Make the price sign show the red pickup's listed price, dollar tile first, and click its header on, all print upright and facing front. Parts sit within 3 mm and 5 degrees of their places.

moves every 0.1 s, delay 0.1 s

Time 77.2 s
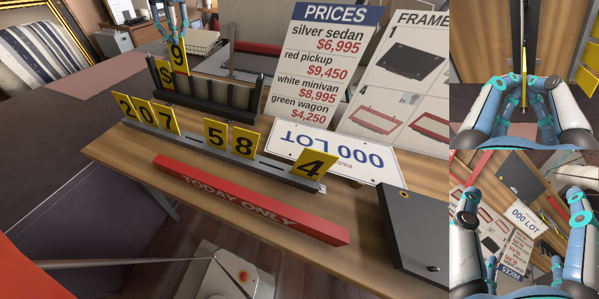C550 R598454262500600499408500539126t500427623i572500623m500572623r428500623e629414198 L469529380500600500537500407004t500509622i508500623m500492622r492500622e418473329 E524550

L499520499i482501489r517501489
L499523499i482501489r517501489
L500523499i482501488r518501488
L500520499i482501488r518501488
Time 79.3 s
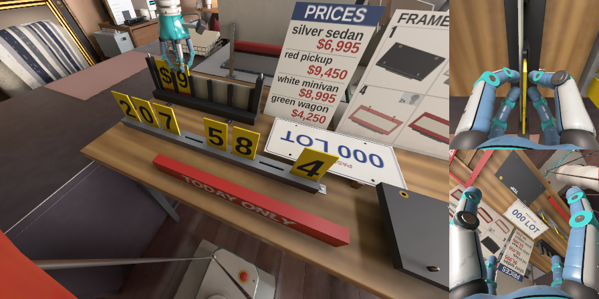C550 R598454262500600499408500539126t500427623i572500623m500572623r428500623e629414198 L470546380500600500537500407022t500518623i518500623m500483623r483500623e420480328 E524550

L500495499t500503500i503500500m500496500r496500500
L500484499
L502474497
L510471487
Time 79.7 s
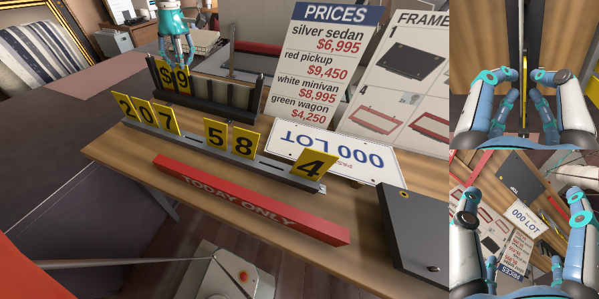C550 R598454262500600499408500539126t500427623i572500623m500572623r428500623e629414198 L470540379500600500537500407028t500520623i520500623m500480623r480500623e419478328 E524550

L521477476
L530487468e503502500
L535496462499500500500
L537501460
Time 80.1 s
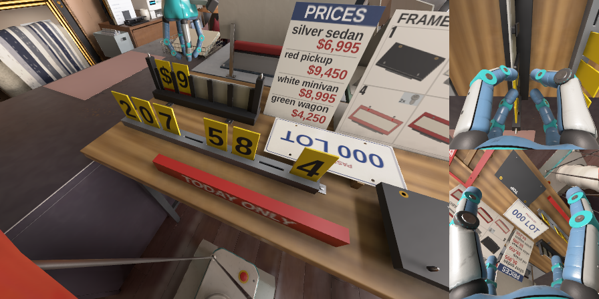C550 R598454262500600499408500539126t500427623i572500623m500572623r428500623e629414198 L482534366500600500537500407028t500521623i521500623m500479623r479500623e420477328 E524550

L536501460
L537500460
L536500461
L536500460
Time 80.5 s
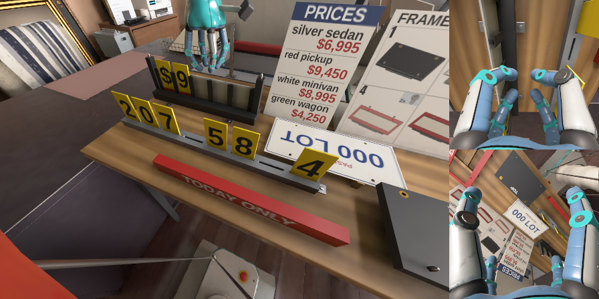C550 R598454262500600499408500539126t500427623i572500623m500572623r428500623e629414198 L498535349500600500537500407028t500521623i521500623m500479623r479500623e428480329 E524550

L537500460
L537500460
L536500460
L537500460
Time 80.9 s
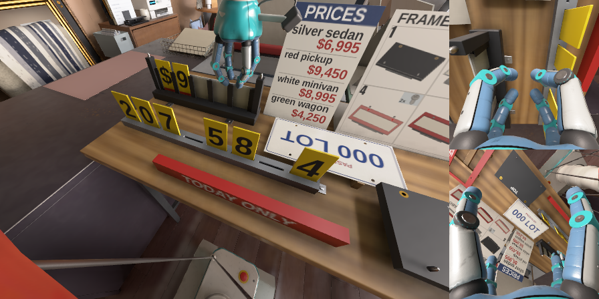C550 R598454262500600499408500539126t500427623i572500623m500572623r428500623e629414198 L514536332500600500537500407028t500521623i521500623m500479623r479500623e442483329 E524550

L537500461
L536501460e538509490
L536500460
L536500460
